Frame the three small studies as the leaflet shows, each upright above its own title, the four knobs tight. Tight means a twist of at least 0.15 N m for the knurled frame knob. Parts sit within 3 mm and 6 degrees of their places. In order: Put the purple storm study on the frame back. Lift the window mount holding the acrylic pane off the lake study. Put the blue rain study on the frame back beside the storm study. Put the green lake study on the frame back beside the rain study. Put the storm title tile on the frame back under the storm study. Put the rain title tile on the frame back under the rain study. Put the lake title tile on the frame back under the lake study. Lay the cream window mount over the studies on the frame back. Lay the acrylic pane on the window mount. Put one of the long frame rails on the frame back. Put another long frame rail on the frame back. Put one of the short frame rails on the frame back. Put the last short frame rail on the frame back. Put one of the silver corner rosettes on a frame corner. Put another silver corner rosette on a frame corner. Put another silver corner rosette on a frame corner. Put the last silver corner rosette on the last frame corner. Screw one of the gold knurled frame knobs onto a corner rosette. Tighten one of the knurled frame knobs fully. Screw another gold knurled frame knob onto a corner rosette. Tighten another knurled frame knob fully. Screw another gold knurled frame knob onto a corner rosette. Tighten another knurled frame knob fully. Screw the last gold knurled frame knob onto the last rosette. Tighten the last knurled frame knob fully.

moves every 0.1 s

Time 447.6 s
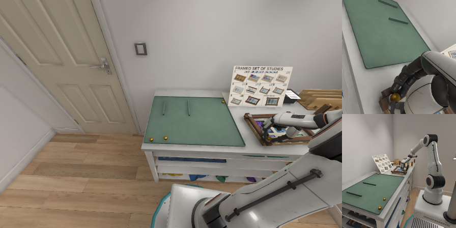C544 R635633343500600500439500579017t521547677i534586678m509584678r486557594l470556585e572540275

Ri500496500m500495500
Ri500496500m499500500
Ri500495500
Rt500503499i499500500m500498499
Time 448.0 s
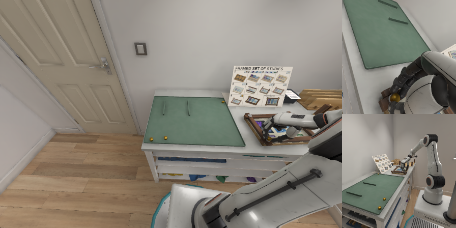C544 R635633343500600500439500579016t521545677i534581679m508583678r486557594l470556585e572540275

Rt501507499i499499499m500495499r500500498l500500498
R500499499500504500500r500500496l501500496
R500499500500522500500i500497499r500500496
R499499500500540499500t500507498i499496499m500495498r500500496l501501496
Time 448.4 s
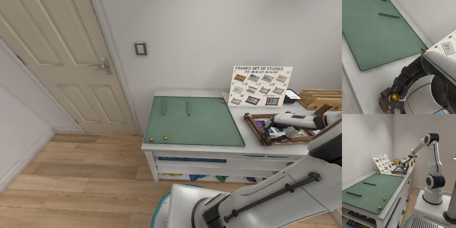C544 R635633343499600499458501591013t522547677i534582678m509581678r486557590l470556581e569538273

R498498499500546499500t500508498r500500496l501501496
R499498499501543498500t501509497i499495498r500501496
R499498500501539498500t502510497m500494497r500501496l500501497
R499498500501533498500r500501496l500501497
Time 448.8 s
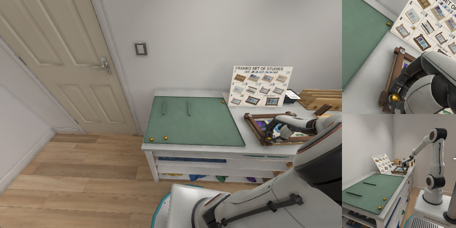C544 R635633343498600499519501598012t521547676i534581678m509581678r486558585l470557576e552533265

R499498500500527498500r499501496l500501497
R498498500500525498500r499501497l500501497
R498498500500524498500r499501497
R499498500500522498500
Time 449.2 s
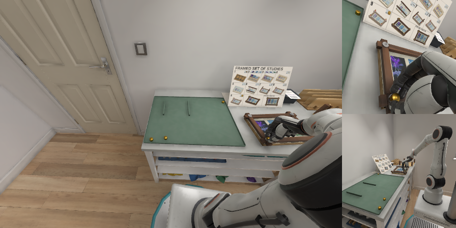C544 R635634343499600499553501585012t521548676i534581678m509581678r486559580l469559573e543532261

R499498500500520498500r500502499l500501499
R499498501500519498500
R499498501499519499500
R499498501499518499500
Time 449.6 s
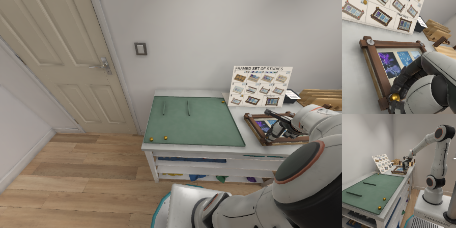C544 R635634343499600499576501565012t521547676i534581678m509581678r486560580l469559572e539532258

R499498501500518499500
R499497501500519499500
R499497501499520499500
R499498502499520499500
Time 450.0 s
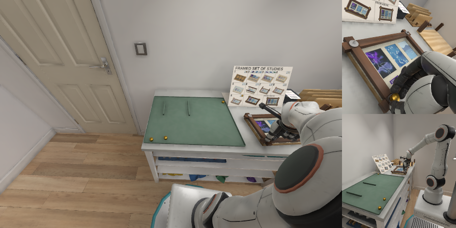C544 R635634343499600500591501541012t520548676i534581678m509581678r486560580l469559572e539532257

R499498501499521499500
R500497501499521499500
R500497501499527499500
R500497501499537499500
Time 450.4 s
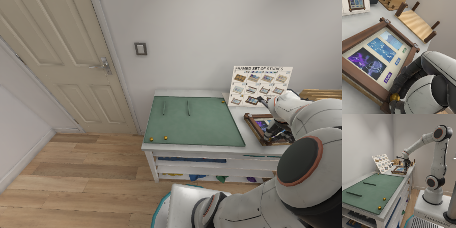C544 R635634343499600500600501504012t521548676i534582678m509581678r486560580l469559572e542532261

R500497502499543499500
R500498502499546499500
R501498501499549499500
R501498501499552499500
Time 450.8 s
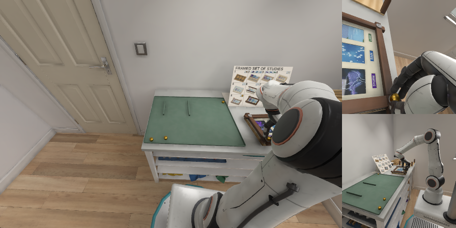C544 R635634343500600501584500445012t520547676i534581678m509581678r486560580l469559572e551534276

R501498501499553500500t503511497i499496499m499493497r500501499
R501498500499554500500
R502498500499555501500
R502499500499555501500
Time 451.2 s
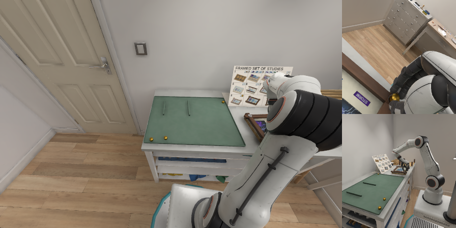C544 R635633343501600500508500400012t521548676i534582678m508581678r486561579l469560572e565543294

R501499499500555501500
R501499499500555500500
R501499499500554500500
R501499498501551500500
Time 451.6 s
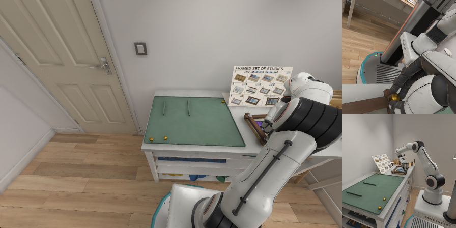C544 R635633343501600499433500426012t521548676i534582678m508581678r486561579l469560572e579553300

R501499498501550500500
R500499498501546500500
R500499498501543500500
R500499498502538500500
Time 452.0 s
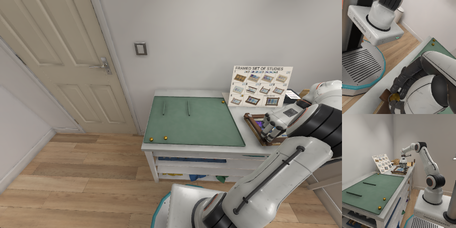C544 R635633343500600498401500484012t521548676i534582678m508580678r486561579l469560572e586554295

R500499498502523500500
R500498498502508500500
hold
hold
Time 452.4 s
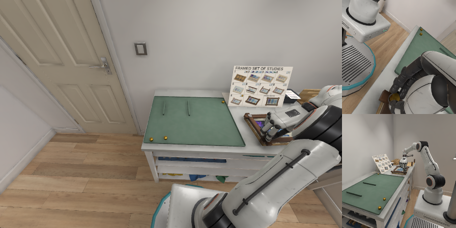C544 R635633343500600499400500497012t521548676i534582678m508580678r486561579l469560572e586552291

Rt501507498i499497499m500496498
Rt500502500i500499500m500499500
Rt500499500i500501500m500501500
Rt500499500i500501500m500501500
Rt500498500i500502500m500502500
Rt500498500i500502500m500502500
Rt500495500i500507500m500507500r500499502l500499502
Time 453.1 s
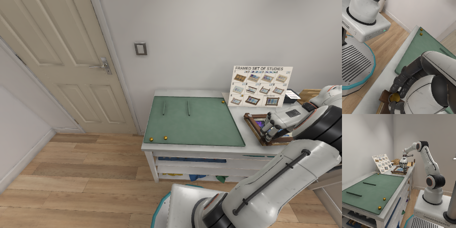C544 R635633343500600499400500497017t521545677i534585678m508584679r486561579l469560572e586552291

Rt500497500i500506500m500508499r500498506l501498505
Rt500499500m501506499r500498505l502496506
Rm501502500r500498509l501498507
R499499499500496500500
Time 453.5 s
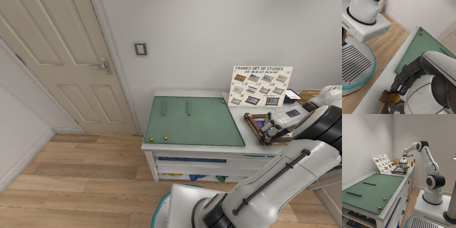C544 R635633343500600499400500497027t521543677i534590678m509591678r486558587l470556579e586552291

R499499499500481500500m500499500r500499507l500500504
R499499500500466500500r500500503
R499500501500458500500r500500502l500500502
R499500500499455500500l501500502
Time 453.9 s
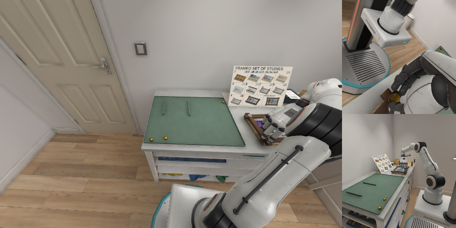C544 R635633343500600501410501456026t521543677i534590678m509590678r486557593l469556583e584554296

R499500500498451500500
R499499501498448500500
R499498501498446500500
R499498500498446500500
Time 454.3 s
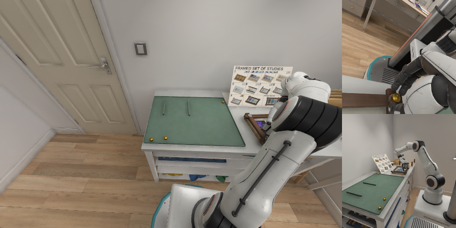C544 R635633343500600501466500406026t521543677i534590678m509590678r486557593l470556584e575551300

R499498499499445500500
R499498500500445500500
R499497500500445499500
R498498500500445499500
